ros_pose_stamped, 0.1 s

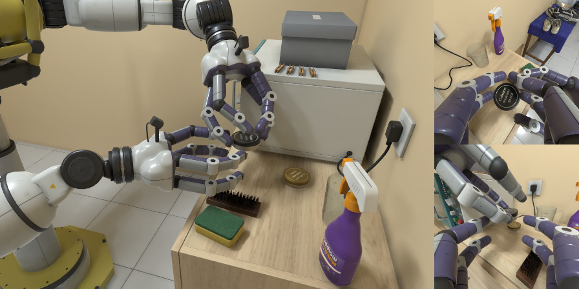R 859 104 99, 73 68 -8, 68 -73 0, 85, tips 29 -55 235, 29 55 235, -29 55 234, -29 -55 235. L 903 128 166, 52 -51 -69, -69 -72 0, 4, tips 29 16 232, 29 -13 233, -29 -48 234, -29 49 234. Camera 1096 -485 501, -36 79 -51, 91 42 1
right_pose: {position: {x: 0.8589, y: 0.1038, z: 0.0993}, orientation: {x: -0.685, y: -0.270, z: -0.630, w: 0.247}}
right_gripper: {position: 0.0847}
right_thumb: {thumb_x: 0.0295, thumb_y: -0.0552, thumb_z: 0.2347}
right_index: {index_x: 0.0295, index_y: 0.0552, index_z: 0.2345}
right_middle: {middle_x: -0.0295, middle_y: 0.0551, middle_z: 0.2345}
right_ring: {ring_x: -0.0295, ring_y: -0.0554, ring_z: 0.2347}
left_pose: {position: {x: 0.9030, y: 0.1285, z: 0.1664}, orientation: {x: 0.851, y: -0.343, z: 0.367, w: 0.149}}
left_gripper: {position: 0.0036}
left_thumb: {thumb_x: 0.0295, thumb_y: 0.0158, thumb_z: 0.2325}
left_index: {index_x: 0.0295, index_y: -0.0133, index_z: 0.2334}
left_middle: {middle_x: -0.0295, middle_y: -0.0479, middle_z: 0.2342}
left_ring: {ring_x: -0.0295, ring_y: 0.0487, ring_z: 0.2341}

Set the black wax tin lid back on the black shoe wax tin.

right_pose: {position: {x: 0.8768, y: 0.1215, z: 0.0994}, orientation: {x: -0.686, y: -0.270, z: -0.629, w: 0.247}}
right_index: {index_x: 0.0295, index_y: 0.0558, index_z: 0.2346}
right_middle: {middle_x: -0.0295, middle_y: 0.0559, middle_z: 0.2348}
right_ring: {ring_x: -0.0295, ring_y: -0.0555, ring_z: 0.2347}
left_pose: {position: {x: 0.9027, y: 0.1282, z: 0.1668}, orientation: {x: 0.851, y: -0.344, z: 0.367, w: 0.149}}
left_gripper: {position: 0.0000}
left_thumb: {thumb_x: 0.0295, thumb_y: -0.0031, thumb_z: 0.2248}
left_index: {index_x: 0.0295, index_y: 0.0127, index_z: 0.2207}
left_middle: {middle_x: -0.0295, middle_y: -0.0173, middle_z: 0.2262}
left_ring: {ring_x: -0.0295, ring_y: 0.0180, ring_z: 0.2261}
